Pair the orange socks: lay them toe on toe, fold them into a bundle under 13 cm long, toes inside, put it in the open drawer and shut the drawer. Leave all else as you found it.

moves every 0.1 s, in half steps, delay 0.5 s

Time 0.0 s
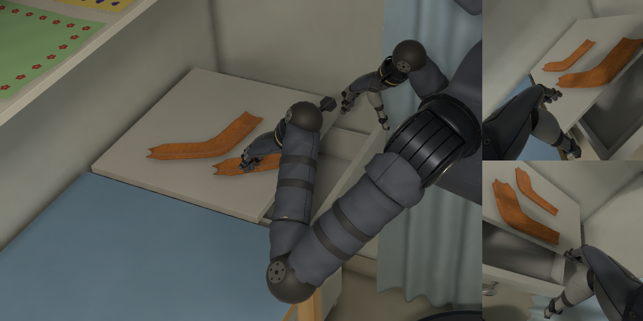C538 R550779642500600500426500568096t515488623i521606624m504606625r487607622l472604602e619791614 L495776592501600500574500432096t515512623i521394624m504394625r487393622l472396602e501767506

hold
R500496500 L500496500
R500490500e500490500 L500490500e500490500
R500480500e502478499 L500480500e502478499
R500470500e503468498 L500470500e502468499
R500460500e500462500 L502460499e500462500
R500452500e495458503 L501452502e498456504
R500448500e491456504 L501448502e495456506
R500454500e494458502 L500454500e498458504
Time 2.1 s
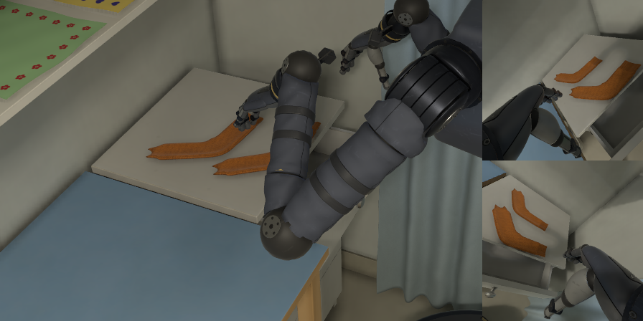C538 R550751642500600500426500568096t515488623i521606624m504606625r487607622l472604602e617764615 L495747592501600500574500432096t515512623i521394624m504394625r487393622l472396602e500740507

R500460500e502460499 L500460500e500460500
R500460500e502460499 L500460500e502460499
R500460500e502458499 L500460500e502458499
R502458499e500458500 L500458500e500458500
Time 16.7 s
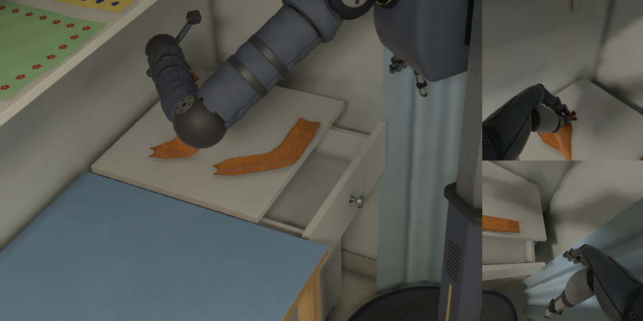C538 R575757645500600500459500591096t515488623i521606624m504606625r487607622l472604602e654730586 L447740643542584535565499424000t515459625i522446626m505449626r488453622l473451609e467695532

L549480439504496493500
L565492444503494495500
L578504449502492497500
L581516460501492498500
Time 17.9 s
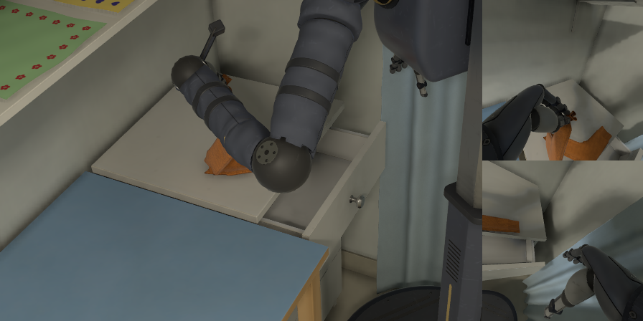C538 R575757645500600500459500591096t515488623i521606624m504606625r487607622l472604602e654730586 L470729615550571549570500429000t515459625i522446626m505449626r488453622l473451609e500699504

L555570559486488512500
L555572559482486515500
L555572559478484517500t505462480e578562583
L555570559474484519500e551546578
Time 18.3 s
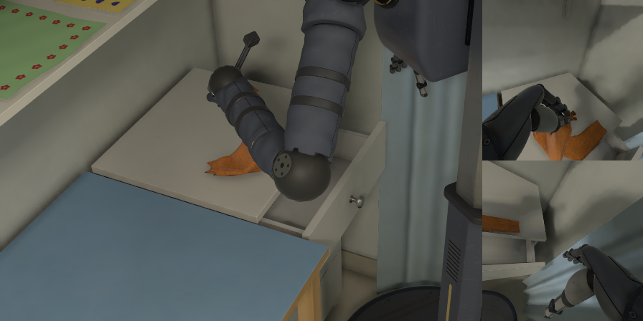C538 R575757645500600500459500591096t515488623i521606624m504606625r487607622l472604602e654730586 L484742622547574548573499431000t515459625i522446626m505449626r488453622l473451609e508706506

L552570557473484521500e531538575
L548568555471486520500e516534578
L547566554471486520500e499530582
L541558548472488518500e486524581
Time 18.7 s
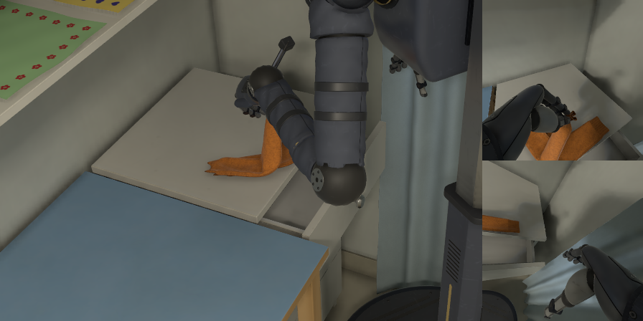C538 R575757645500600500459500591096t515488623i521606624m504606625r487607622l472604602e654730586 L496758634535583543579498439000t515459625i522446626m505449626r488453622l473451609e524723521

L534550540473490517500e479518576
L527542533477492514500e479512569
L522534525481494512500e480508560
L517526518486496508500e484506546
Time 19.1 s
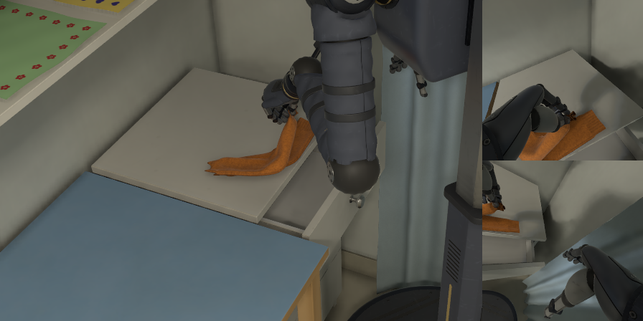C538 R575757645500600500459500591096t515488623i521606624m504606625r487607622l472604602e654730586 L506774646519594528586498448000t515459625i522446626m505449626r488453622l473451609e532732538

L511516513490498505500e488504535
L505508508e492502521
L503504502497500501500e495500509
L501502498
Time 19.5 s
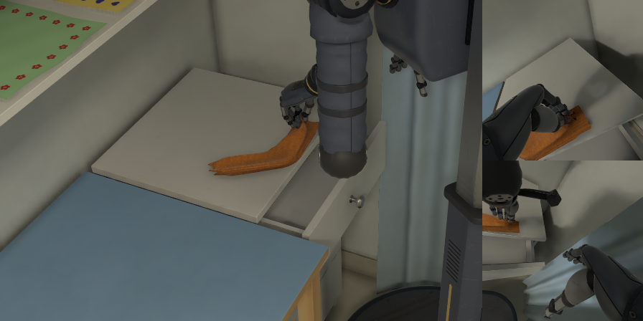C538 R575757645500600500459500591096t515488623i521606624m504606625r487607622l472604602e654730586 L513785654506599511589500455000t515459625i522446626m505449626r488453622l473451609e528737554

hold
hold
Lt504467483i497519491m500508495r500498500l499498500
L500498500t502487493i499503498m499497498r499489501l498492501e487500502
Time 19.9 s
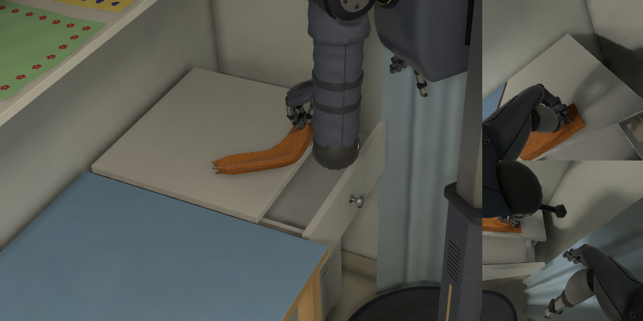C538 R575757645500600500459500591096t515488623i521606624m504606625r487607622l472604602e654730586 L515788656502600505590500457000t515459625i522446626m505449626r488453622l473451609e526737562

Lt500511499i499491499m499486500r499480500l498479501e485498502
L500496500t499520500i498487499m499482500r500479500l500479500
L500496500t500523500i498483498m500483500l501489499
L500492500t500513500i499488500m500492500l502493499
L498474499500502500500t500504500i499495500
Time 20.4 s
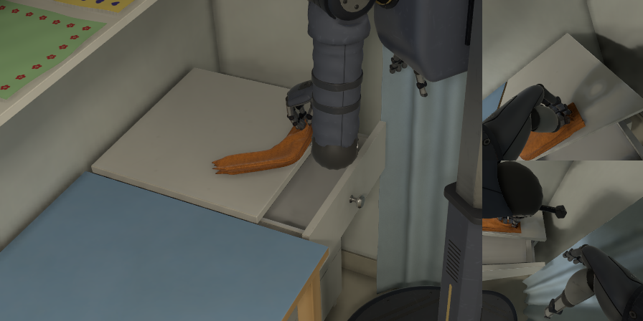C538 R575757645500600500459500591096t515488623i521606624m504606625r487607622l472604602e654730586 L515788656502600505590500457000t516458625i524446626m505448626r488452622l472450609e525737563

L496456495500510500500
L487462483500536500500
L479478469499560502500t500499500
L474490463499572502500e383464431
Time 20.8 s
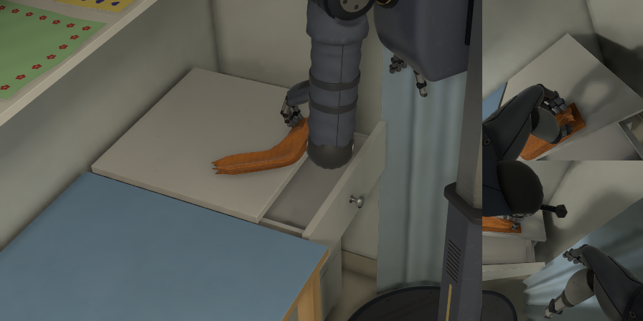C538 R575757645500600500459500591096t515488623i521606624m504606625r487607622l472604602e654730586 L515787656502600505590500456032t515477624i521431625m504429625r487429622l472430610e523737563

L474498463499576502500e371448438
L474500463500576500500e372434448
L475500464500576500500e374422461
L474498463500576500500e376410476
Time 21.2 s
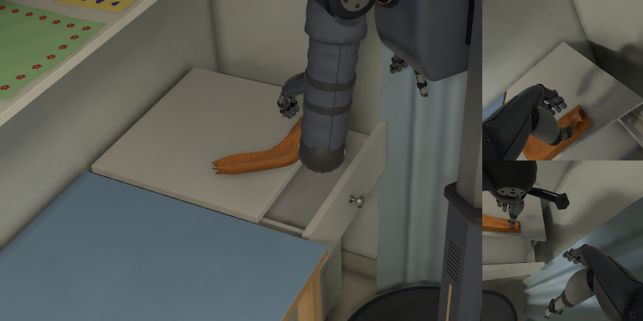C538 R575757645500600500459500591096t515488623i521606624m504606625r487607622l472604602e654730586 L514780654503600504581500441035t515478624i521429625m504428625r487429622l473426609e519736559

L474498463500576500500e382400494
L474500463500574500500e393396510
L472500464500572500500
L473500467500566500500
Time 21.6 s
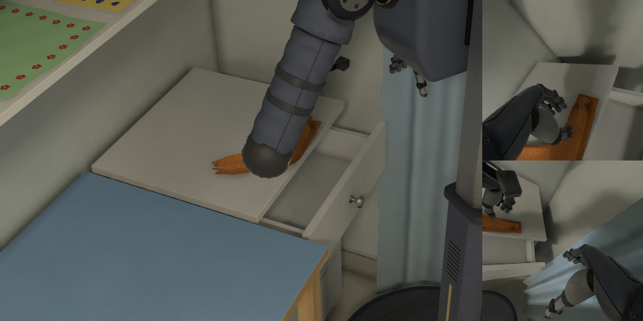C538 R575757645500600500459500591096t515488623i521606624m504606625r487607622l472604602e654730586 L509779647502600502543501410034t515478624i521429625m504428625r487429622l473426609e493726546

L476500471500560500500
L477500472499556502500
L476498474499554502500
L478500475499552502500
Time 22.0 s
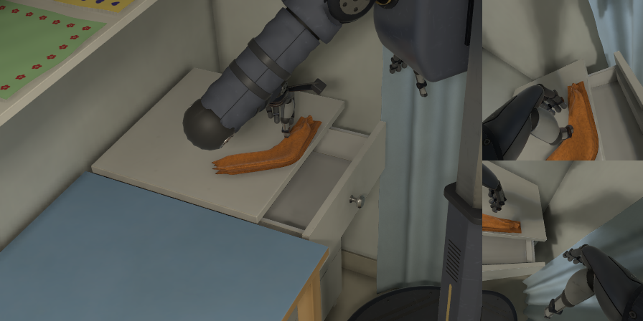C538 R575757645500600500459500591096t515488623i521606624m504606625r487607622l472604602e654730586 L503779638502600501481501402034t515478624i521429625m504428625r487429622l473426609e469706545

L481500474500554500500
L482500475500556500500
L485498482500544500500
L494498491
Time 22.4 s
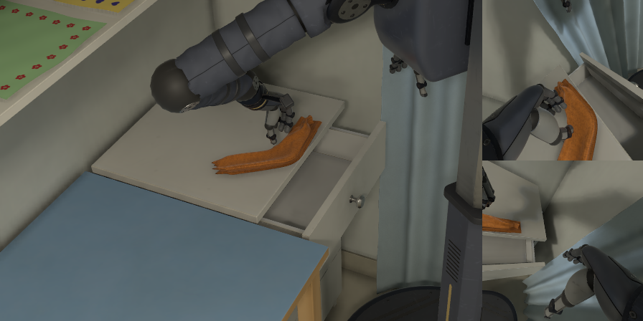C538 R575757645500600500459500591096t515488623i521606624m504606625r487607622l472604602e654730586 L498779632501600500441500420034t515478624i521429625m504428625r487429622l473426609e456689551

hold
hold
L500522500
L500544500500502500500
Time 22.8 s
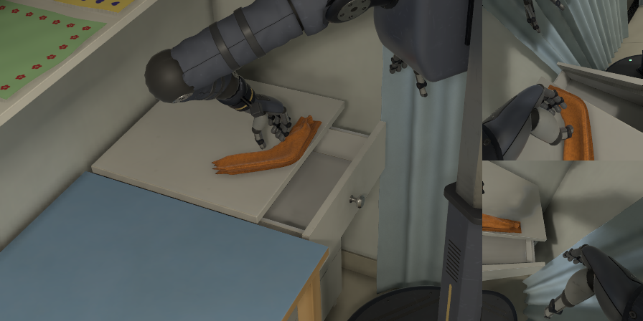C538 R575757645500600500459500591096t515488623i521606624m504606625r487607622l472604602e654730586 L494779627500600500416500445034t515478624i521429625m504428625r487429622l473426609e454686554

L501550498
L501544498
L500534500
L501524498
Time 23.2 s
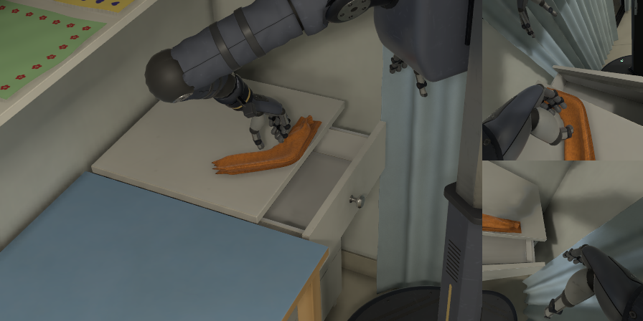C538 R575757645500600500459500591096t515488623i521606624m504606625r487607622l472604602e654730586 L493779626500600500412500453034t515478624i521429625m504428625r487429622l473426609e454686554

L500512500
hold
Li500499501
hold
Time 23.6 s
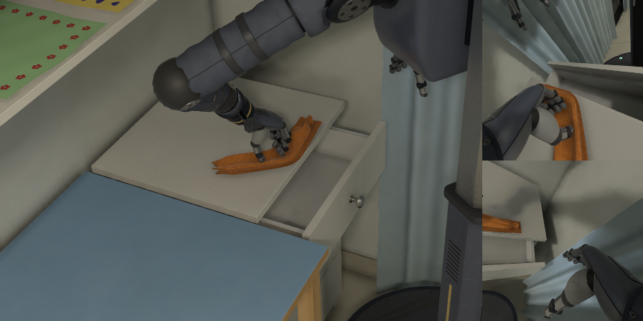C538 R575757645500600500459500591096t515488623i521606624m504606625r487607622l472604602e654730586 L493788625500600500412500453034t515478624i521429625m504428625r487429622l473426609e456692556

Lt500496501i500502501m500503501r500506499l500503500
Lt500495500i500504500m500504500l500504500
Lt500495500i500505500m500505500r500506500l500504500
Lt500494500i500506500m500505500r500505500l500505500
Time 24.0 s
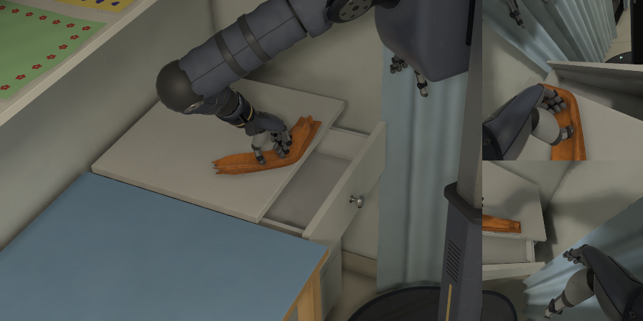C538 R575757645500600500459500591096t515488623i521606624m504606625r487607622l472604602e654730586 L494790626500600501412500453034t515478624i521429625m504429625r487429622l473426609e457693557

Lt500495500i500505500m500504500r500505500l500505500
Lt500494500i500505500m500504500r500505500l500505500
Lt500494500i500505500m500504501r500505500l500505500
Lt501494500i500505500m500504501r500505500l500505500
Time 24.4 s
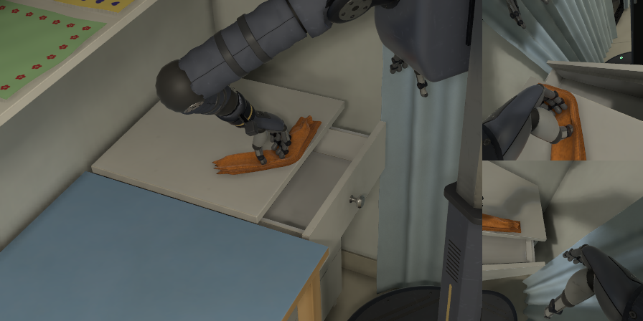C538 R575757645500600500459500591096t515488623i521606624m504606625r487607622l472604602e654730586 L494790626500600501412501453029t515476625i521432625m504432625r487434621l473429609e457693557

Lt501494499i500505500m500505500r500505500l500506500
Lt501493500i500505500m500505500r500505500l500506500
Li500505500m500505500r500505500l500506500
Lt500495500i500505500m500505500r500506500l500506500
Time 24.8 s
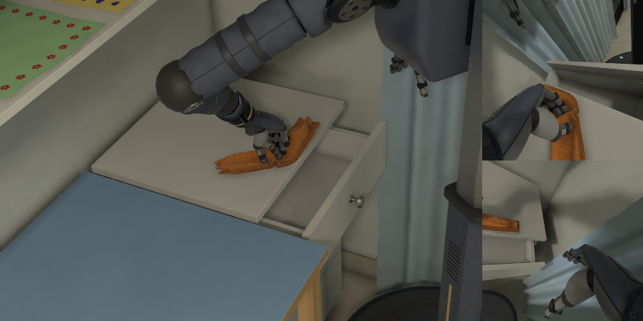C538 R575757645500600500459500591096t515488623i521606624m504606625r487607622l472604602e654730586 L494790626500600501412500453018t514471625i521438625m504437625r487440622l473435609e457693557

Lt500492499i500506500m500505500r500506500l500506500
Lt500497499i500506499m500505500l500506500
Li500507498m500506500
Lt500493498i500503499m500501499
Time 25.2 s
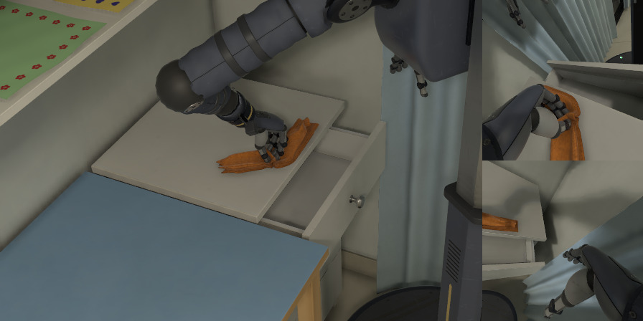C538 R575757645500600500459500591096t515488623i521606624m504606625r487607622l472604602e654730586 L494790626500600501412500453006t515465625i521444626m504443625r487446622l472442610e457693557

Lt502480494i499509497m500503498
Lt504467487i498515494m501506496
L498508496498498499500t505460480i498521490m501510495
L501498503497496498500
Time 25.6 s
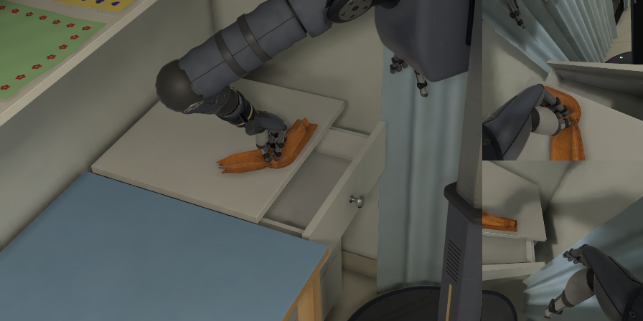C538 R575757645500600500459500591096t515488623i521606624m504606625r487607622l472604602e654730586 L494790626500600501412500453002t515465626i521448626m504447626r487452622l472450610e457693557

L505484510495492497500t506461480
L513460522491486492500
L517438529487480490500m500511494
L522426537487476490500
L528424543487476487500
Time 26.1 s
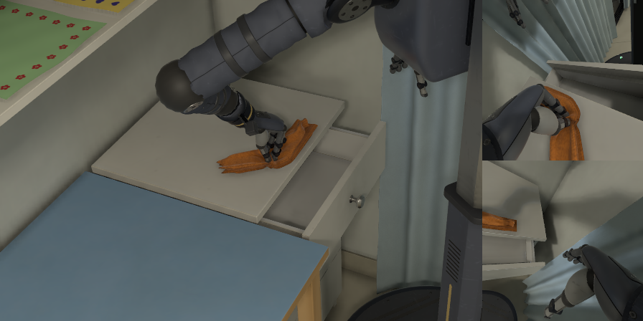C538 R575757645500600500459500591096t515488623i521606624m504606625r487607622l472604602e654730586 L494790626500600501412500453000t514463625i519449626m504447626r487452622l472451610e457693557

L533428550487476487500
L537436555487476487500
L540442562487478487500
L541448563488480488500
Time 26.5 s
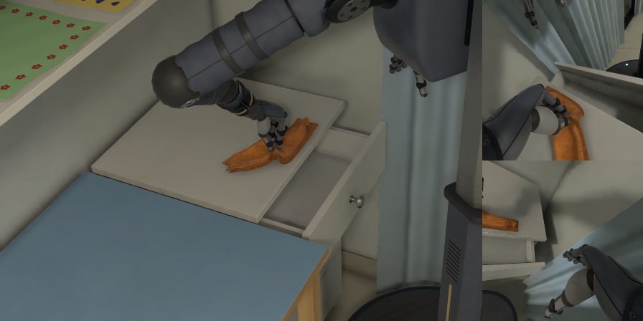C538 R575757645500600500459500591096t515488623i521606624m504606625r487607622l472604602e654730586 L496782629505600494417501444000t514462625i520448626m504447626r487452622l472451610e456691558

L539454559489480491500
L534460551491482492500
L525470539494488494500
L515482525498492496500
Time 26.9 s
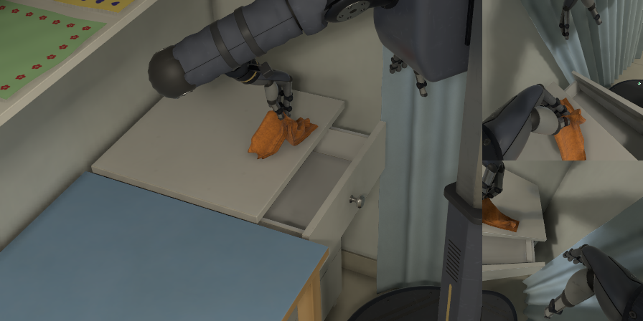C538 R575757645500600500459500591096t515488623i521606624m504606625r487607622l472604602e654730586 L502768638515598487427502432000t514461625i520448626m503447626r487452622l472451610e454689562

L507492511
hold
L501500498500500500500
L500500500
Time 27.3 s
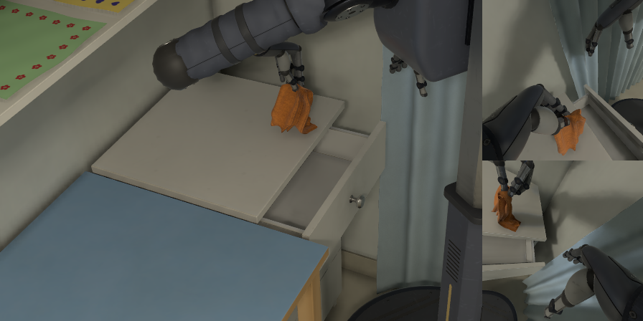C538 R575757645500600500459500591096t515488623i521606624m504606625r487607622l472604602e654730586 L512756652526595481439500421000t514461625i520448626m503447626r487452622l472451610e455691572

hold
hold
hold
hold
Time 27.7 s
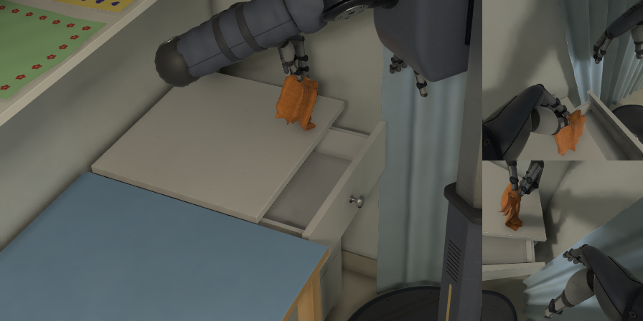C538 R575757645500600500459500591096t515488623i521606624m504606625r487607622l472604602e654730586 L514754655528594481442500419000t514461625i521448626m503447626r487452622l472451610e456691575

hold
hold
hold
hold
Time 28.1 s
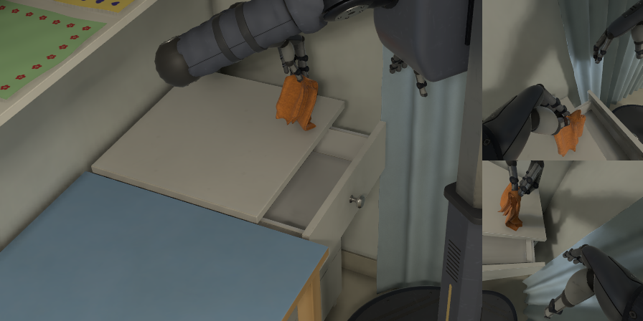C538 R575757645500600500459500591096t515488623i521606624m504606625r487607622l472604602e654730586 L514754655528594481442500419000t514461625i521448626m503447626r487452622l472451610e456691575

hold
L499512495e497496501
L493526489
L481538477
